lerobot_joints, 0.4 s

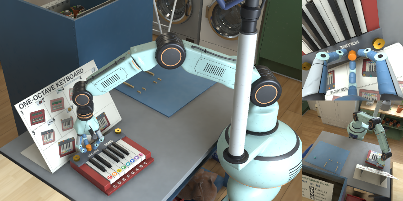R joints -49 58 64 -3 56 9, 419 493 67, -1 0 -100, 74 67 0, 30, tips 0 -24 146, 19 12 145, -20 11 146. Torso joints 320. Base. Camera -574 1156 1140, 57 -58 -59, -71 -71 1
{"j1.pos": -49.1, "j2.pos": 57.6, "j3.pos": 63.8, "j4.pos": -3.2, "j5.pos": 56.0, "j6.pos": 8.8, "grip.pos": 21, "thumb_x.pos": 0.0, "thumb_y.pos": -23.7, "thumb_z.pos": 145.6, "index_x.pos": 19.2, "index_y.pos": 11.8, "index_z.pos": 145.3, "middle_x.pos": -20.0, "middle_y.pos": 11.3, "middle_z.pos": 145.6, "t1.pos": 320.4, "forward.pos": 0.0, "left.pos": 0.0, "turn_left.pos": 0.0}

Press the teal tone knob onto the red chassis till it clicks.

{"j1.pos": -49.1, "j2.pos": 56.6, "j3.pos": 64.1, "j4.pos": -3.2, "j5.pos": 56.7, "j6.pos": 8.7, "grip.pos": 24, "thumb_x.pos": 0.0, "thumb_y.pos": -24.6, "thumb_z.pos": 146.7, "index_x.pos": 21.1, "index_y.pos": 12.4, "index_z.pos": 146.2, "middle_x.pos": -21.2, "middle_y.pos": 12.1, "middle_z.pos": 145.6, "t1.pos": 320.4, "forward.pos": 0.0, "left.pos": -0.2, "turn_left.pos": 0.0}
